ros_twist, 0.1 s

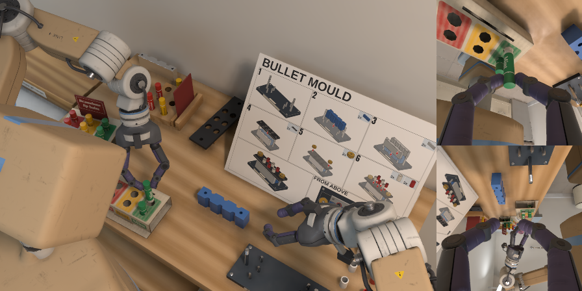R 380 -141 174, -6 74 -67, -100 -7 0, 24, tips 0 -21 146, 0 20 147. L 292 145 109, -25 -32 -91, 78 -62 1, 11, tips 0 14 146, 0 -14 146. Base. Camera -34 -427 1009, 44 46 -77, 70 -71 -3

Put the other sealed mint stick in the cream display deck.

right_twist: {linear: {x: 0.000, y: 0.000, z: 0.000}, angular: {x: 0.00, y: 0.00, z: 0.00}}
right_gripper: {position: 0.024}
right_thumb: {thumb_x: 0.000, thumb_y: 0.000, thumb_z: 0.000}
right_index: {index_x: 0.000, index_y: 0.000, index_z: 0.000}
left_twist: {linear: {x: -0.003, y: -0.001, z: -0.022}, angular: {x: -0.04, y: 0.05, z: -0.04}}
left_gripper: {position: 0.000}
left_thumb: {thumb_x: 0.000, thumb_y: 0.000, thumb_z: 0.000}
left_index: {index_x: 0.000, index_y: 0.000, index_z: 0.000}
cmd_vel: {linear: {x: 0.000, y: 0.000}, angular: {z: 0.00}}
